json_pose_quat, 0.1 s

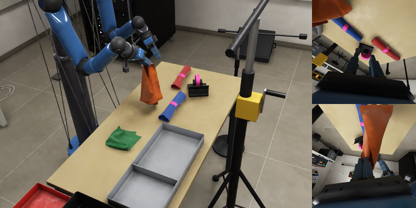R 542 -108 338, 28 64 -71, -94 4 -34, 5. L 475 129 245, 53 0 -85, -42 87 -26, 33. Base. Camera 1289 -1346 1165, -40 69 -60, 89 46 -6
{"right": {"position": [0.542, -0.108, 0.338], "rotation": [0.359, -0.683, 0.625, 0.120], "gripper": 0.005}, "left": {"position": [0.475, 0.129, 0.245], "rotation": [0.266, -0.247, 0.929, -0.069], "gripper": 0.033}, "base": [0.000, 0.000, 0.000]}

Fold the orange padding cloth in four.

{"right": {"position": [0.541, -0.108, 0.347], "rotation": [0.356, -0.690, 0.619, 0.120], "gripper": 0.000}, "left": {"position": [0.470, 0.131, 0.245], "rotation": [0.280, -0.213, 0.934, -0.064], "gripper": 0.036}}
